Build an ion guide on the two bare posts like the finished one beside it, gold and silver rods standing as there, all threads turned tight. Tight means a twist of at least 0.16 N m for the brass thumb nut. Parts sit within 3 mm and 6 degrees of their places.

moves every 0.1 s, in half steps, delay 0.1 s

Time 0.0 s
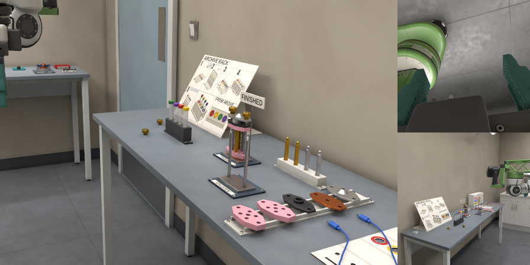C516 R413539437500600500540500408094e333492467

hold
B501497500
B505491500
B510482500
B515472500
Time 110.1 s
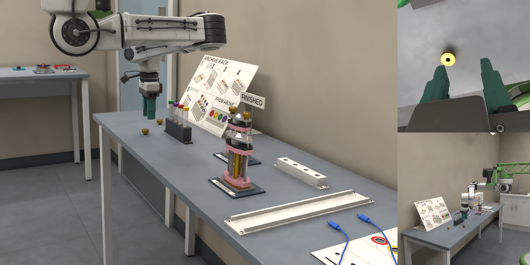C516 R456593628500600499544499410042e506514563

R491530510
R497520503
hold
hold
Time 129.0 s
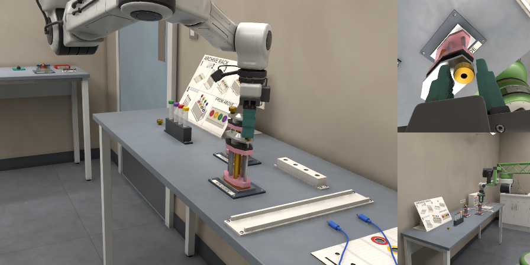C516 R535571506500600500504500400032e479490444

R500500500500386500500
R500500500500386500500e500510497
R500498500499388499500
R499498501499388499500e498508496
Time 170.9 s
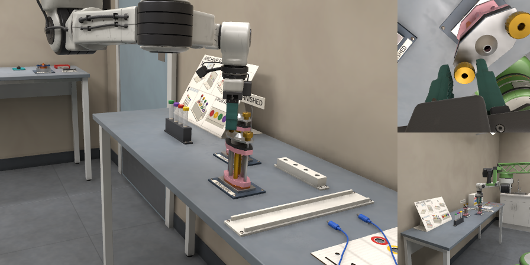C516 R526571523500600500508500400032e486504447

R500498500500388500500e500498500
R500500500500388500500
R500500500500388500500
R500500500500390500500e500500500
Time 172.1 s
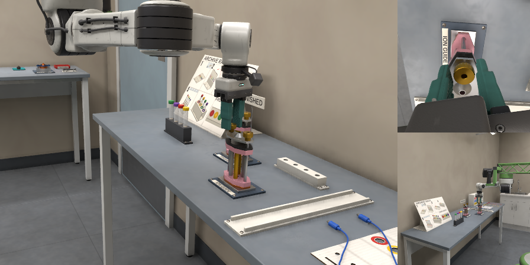C516 R526572523500600500559500581032e486506447

R500498500500388500500
R500498500501388499500e499500499
R500500500501388499500
R499500499500388500500
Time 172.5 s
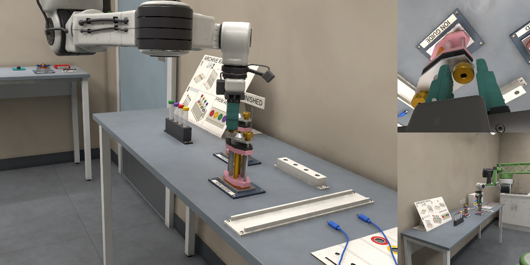C516 R526571523500600500482500598032e486506446

R499500499500394500468e499502499
R500500500500424500500
R500500500500456500500
R499500501500480500500
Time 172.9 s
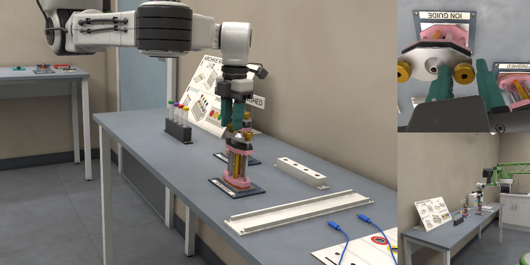C516 R526572523500600500432500573025e486506446

R500498500500502500500
R500498500500546500500
R500498500500588500500e500496500
R500498500500608500500
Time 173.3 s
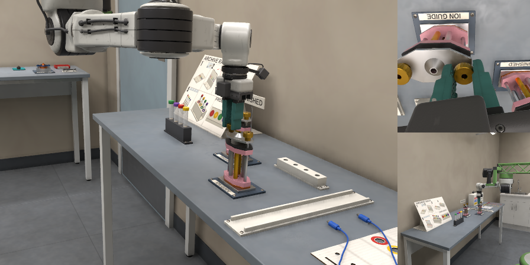C516 R526572523500600500456500590024e486506446

R500498500500612500500e499494499
R500498500500614500500
R500498500500614500500
R500498500500614500500e500498500
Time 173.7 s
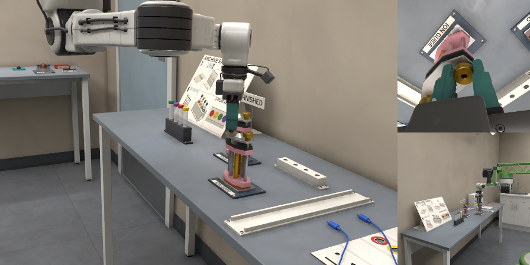C516 R526572523500600500535500594024e486506446

R500498500500614500500
R500498500500614500500e500494500
R500498500500614500500
R500498500500614500500e500496500
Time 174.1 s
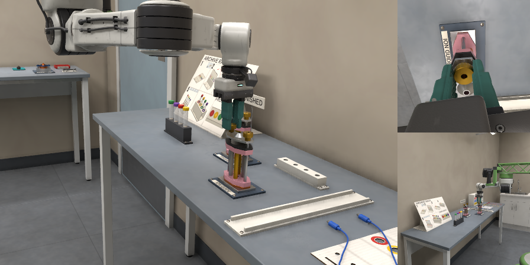C516 R526572523500600500593500537024e486506446

R500498500500614500500
R500498500500614500500e500496500
R500498500500614500500
R500498500500614500500e500494500
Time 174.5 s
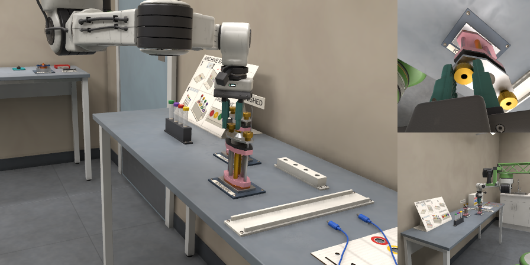C516 R526572523500600500590500457024e486505447

R500498500501614501500
R500498500501614501500e499494499
R500498500500614500500
R500498500500614500500
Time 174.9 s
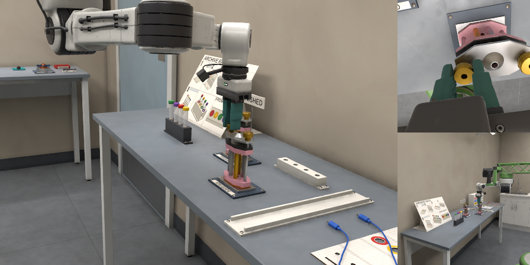C516 R526572523500600500529500404024e487504447

R500498500500614500500e499496499
R500498500500614500500
R500498500500612500500e499494499
R500498500500612500500
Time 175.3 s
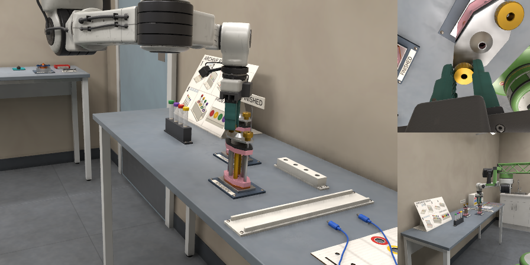C516 R526572523500600500450500414024e486504447

R500498500500614500500e499492499
R500498500500614500500
R500498500500606500500
R500498500500568500500
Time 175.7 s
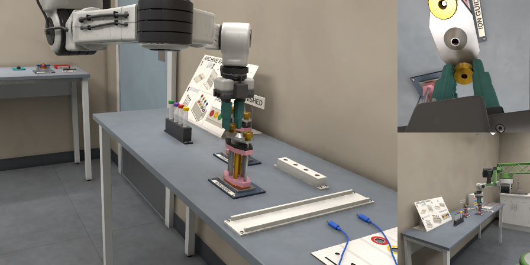C516 R526572523500600500403500476024e487504447

R500498500500528500500
hold
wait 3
R500498500500498500510
R500498500500498500508
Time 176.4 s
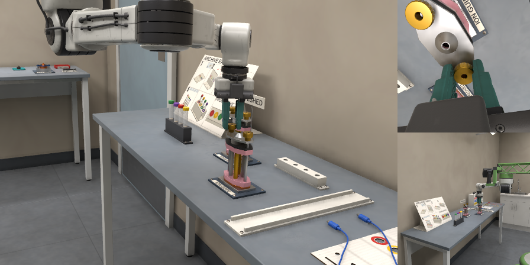C516 R526572523500600500401500488024e487504447

hold
hold
hold
hold
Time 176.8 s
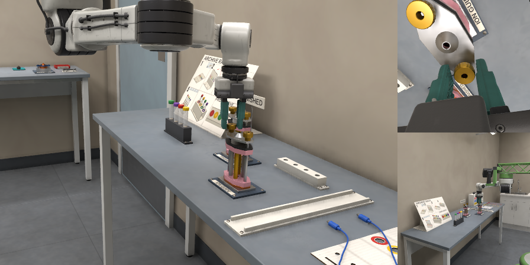C516 R526572523500600500401500488032e487504447

R499498501500476500500
R499498501500434500500e500496500
R499500499500402500500
R499500499500390500500
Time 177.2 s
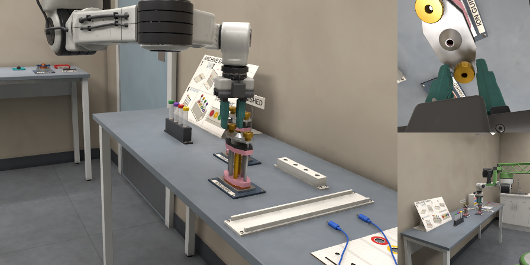C516 R526571523500600500409500458032e486504447

R500500500500388500500e500500500
R500500500500388500500
R500500500500388500500
R500500500500388500500e500502500
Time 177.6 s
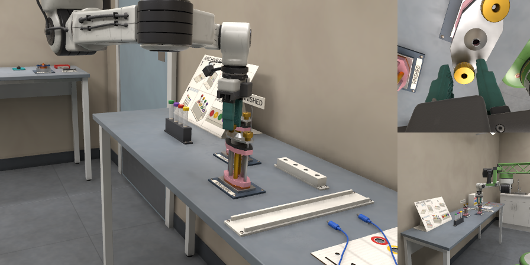C516 R526572523500600500468500405032e486505447

R500498500500388500500
R500498500500388500500
R500500500500388500500e501502501
R500500500500388500500
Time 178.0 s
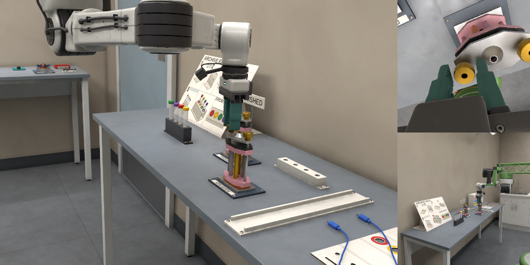C516 R526572523500600500547500412032e486505447

R500500500500388500500e500496500
R500500500500390500500
R500498500500390500500
R500498500501388499500e497498497
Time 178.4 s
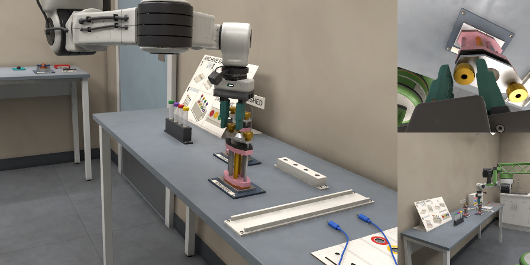C516 R526572523500600500596500473032e487505447

R500500500501388499500
R499500499499388499500
R500500500499388499500
R500498500500388500500e500498500
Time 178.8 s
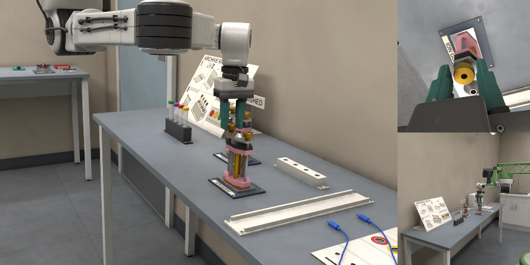C516 R526572523500600500586500552032e486506446

R500498500500388500500
R500500500500388500500
R499500501500388500500e501502501
R500500500500390500500
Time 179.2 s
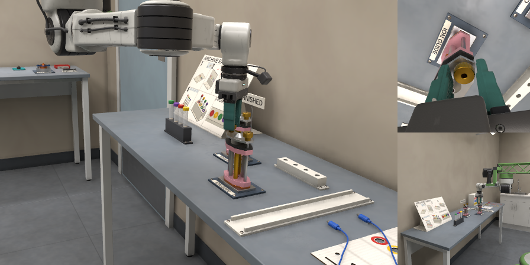C516 R526572523500600500521500598032e486506447

R500500500500390500500
R500500500500388500500e500500500
R500498500500406500468
R499498499500438500500
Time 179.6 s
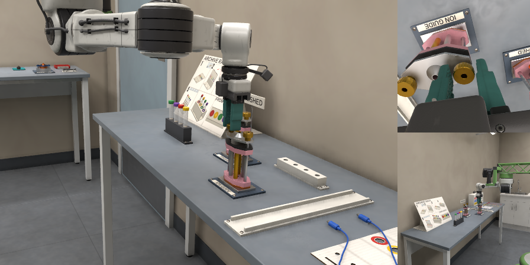C516 R526572523500600500445500584032e487506447

R500500500501470499500
R500500500500488500500
R499500501500522500500
R500500500500570500500e500496500
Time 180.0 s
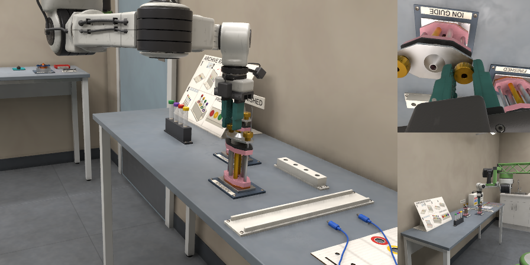C516 R526572523500600500430500571024e486507446

R500500500500602500500
R500500500500612500500e500494500
R500500500500614500500
R499500501500614500500
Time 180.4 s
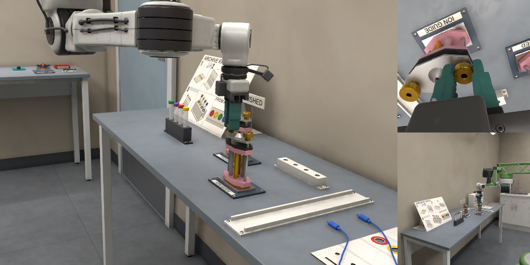C516 R526572523500600500494500600024e486506447

R499500501500614500500e500496500
R499500501500614500500
R499500501500614500500
R499500501501612501500e500500500
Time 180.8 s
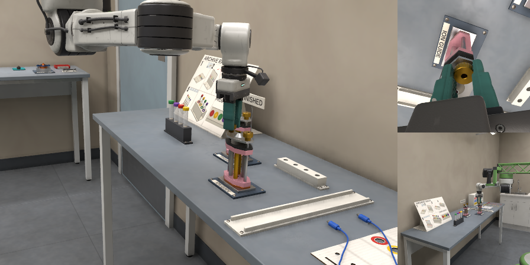C516 R526572523500600500570500572024e487506447

R499500501501612501500
R500498500500614500500
R499498501500614500500e500496500
R499498501500614500500
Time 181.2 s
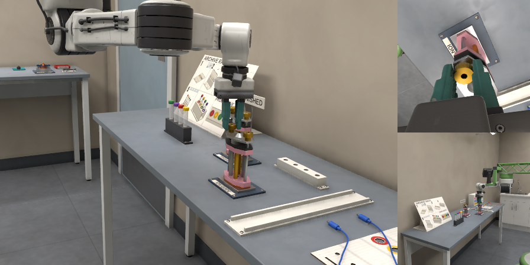C516 R526572523500600500600500498024e486505447

R499498501500614500500e500494500
R500498500500614500500
R500498500500614500500e500498500
R500498500500614500500
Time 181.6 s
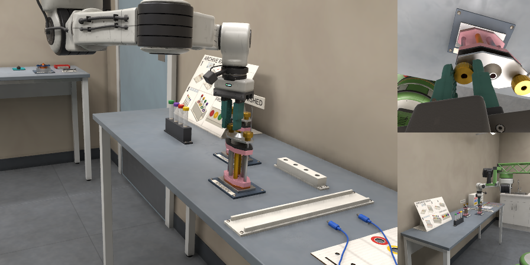C516 R526572523500600500566500425024e486505447

R500498500500614500500e499494499
R500498500500614500500
R500498500500614500500
R500498500500614500500e500496500
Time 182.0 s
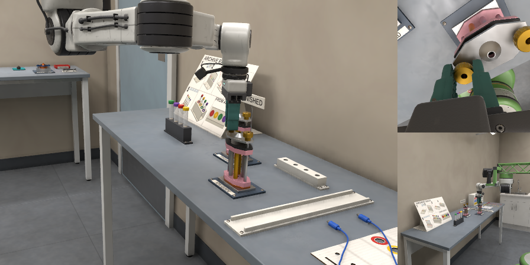C516 R526572523500600500489500401024e486505447

R500498500500614500500
R500498500500614500500e499494499
R500498500500614500500
R500498500500614500500
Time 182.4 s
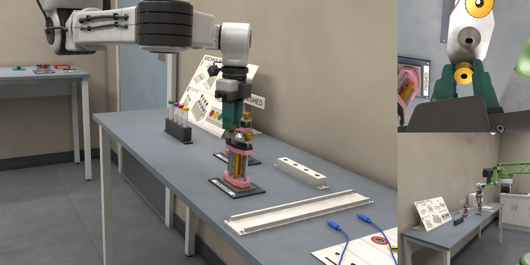C516 R526572523500600500419500441024e486504447

R500498500500588500500e500496500
R500498500500544500500
hold
R500498500500502500500
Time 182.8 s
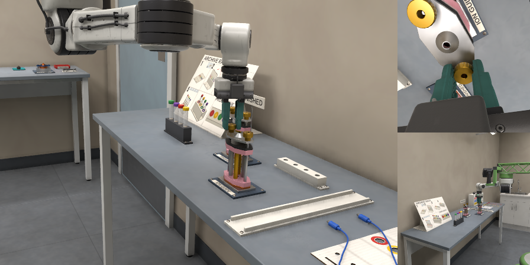C516 R526572523500600500401500487024e487504447

hold
hold
R500498500500500500510
R500498500500500500509
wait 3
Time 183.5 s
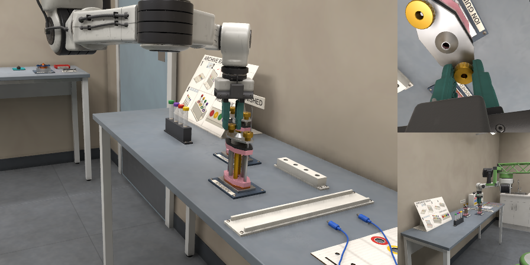C516 R526572523500600500401500488029e487504447

hold
R499500499500492500500
R499500499500454500500
R499500501500414500500
